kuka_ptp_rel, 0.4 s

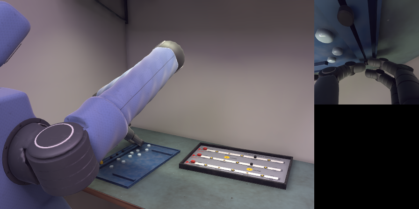R joints 109 5 -122 99 -68 -34 118, 903 69 31, 75 -11 -66, 30 94 18, 1, tips 0 -14 159, 15 12 160, -15 7 158. Torso joints 539. Base. Camera -411 -719 635, 86 44 -26, 44 -90 -3

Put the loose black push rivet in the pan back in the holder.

GRIP(11.3)
SET_thumb({thumb_x 0.0, thumb_y -7.3, thumb_z 0.7})
SET_index({index_x 0.0, index_y 8.9, index_z 1.2})
SET_middle({middle_x 0.0, middle_y 7.3, middle_z 0.5})
